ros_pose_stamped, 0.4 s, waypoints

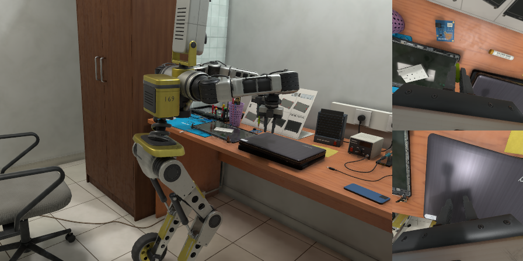R 459 -143 857, 4 4 -100, 62 -79 0, 26. L 571 60 871, -1 3 -100, 25 -97 -3, 10. Base. Camera -671 -1324 1320, 49 82 -29, 86 -50 4
right_pose: {position: {x: 0.4585, y: -0.1428, z: 0.8568}, orientation: {x: -0.945, y: -0.326, z: -0.026, w: 0.011}}
right_gripper: {position: 0.0262}
left_pose: {position: {x: 0.5706, y: 0.0603, z: 0.8708}, orientation: {x: -0.992, y: -0.126, z: 0.005, w: 0.013}}
left_gripper: {position: 0.0102}
base: {forward: 0.0000, left: 0.0000, turn_left: 0.000}

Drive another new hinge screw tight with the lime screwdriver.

right_pose: {position: {x: 0.4584, y: -0.1432, z: 0.8563}, orientation: {x: -0.944, y: -0.328, z: -0.024, w: 0.011}}
left_pose: {position: {x: 0.5694, y: 0.0601, z: 0.8746}, orientation: {x: -0.819, y: -0.574, z: -0.004, w: 0.014}}
left_gripper: {position: 0.0002}
base: {forward: -0.0001, left: 0.0000, turn_left: 0.000}
